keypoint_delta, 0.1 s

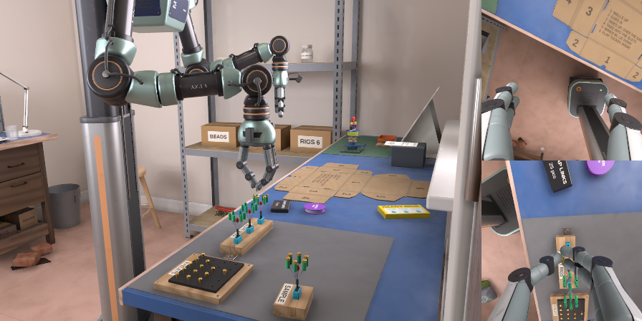R 31 274 982, -1 100 0, 90 1 -44, 0, tips 0 -8 145, 12 6 146, -12 9 147. L 142 180 1609, 0 100 0, -6 0 -100, 126, tips 0 75 145, 12 -74 147, -12 -74 147. Base. Camera 389, -1 22 98, 100 3 0

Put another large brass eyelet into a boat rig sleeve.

R499506499500500499500500499t500502499i500500500m500496498 L499500499501499501501499501 B500500500
